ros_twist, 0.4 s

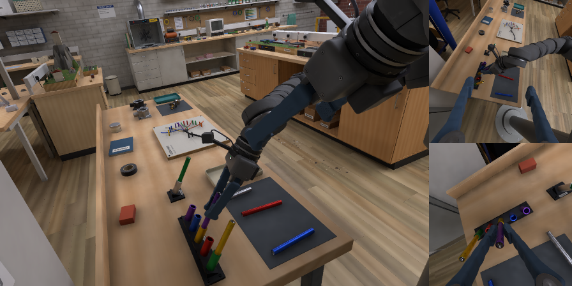R 582 68 96, 47 34 -81, 37 -91 -17, 12. L 406 132 359, 45 -51 -73, -73 -68 3, 124. Camera 405 497 524, 29 -83 -47, -96 -28 -10

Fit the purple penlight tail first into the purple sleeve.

right_twist: {linear: {x: -0.059, y: -0.061, z: 0.144}, angular: {x: 0.00, y: 0.00, z: 0.00}}
right_gripper: {position: 0.000}
left_twist: {linear: {x: 0.000, y: 0.000, z: 0.000}, angular: {x: 0.00, y: 0.00, z: 0.00}}
left_gripper: {position: 0.124}
